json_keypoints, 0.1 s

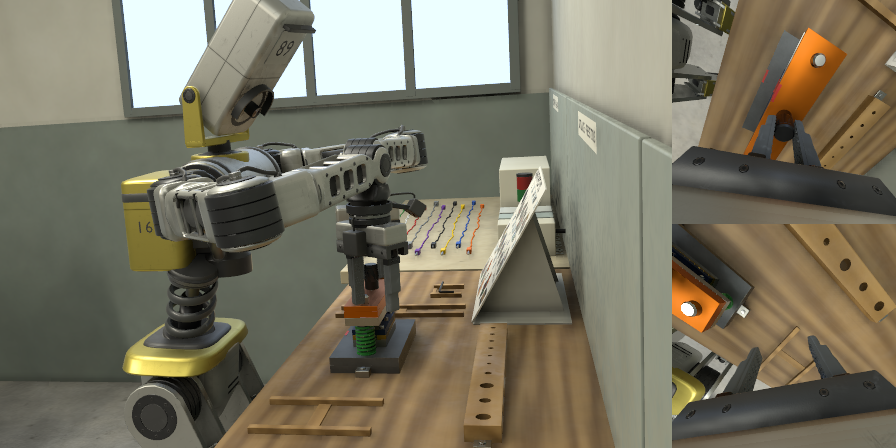R 340 -190 156, 0 0 -100, 80 -60 0, 65. L 297 25 152, 0 -1 -100, 97 25 0, 24. Base. Camera 564 -1435 485, -21 96 -16, 98 21 -7
{"right": {"points": [340.2, -190.4, 275.8, 306.2, -164.7, 155.9, 374.3, -215.5, 155.8]}, "left": {"points": [297.1, 25.4, 271.9, 318.7, 30.1, 151.9, 276.1, 19.3, 151.8]}, "base": [0.0, 0.0, 0.000]}

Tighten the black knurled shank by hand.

{"right": {"points": [339.8, -190.4, 276.0, 305.9, -164.7, 156.0, 374.0, -215.5, 156.0]}, "left": {"points": [297.1, 25.6, 273.9, 307.4, 26.2, 153.9, 287.5, 23.5, 153.9]}, "base": [-0.1, 0.0, 0.000]}
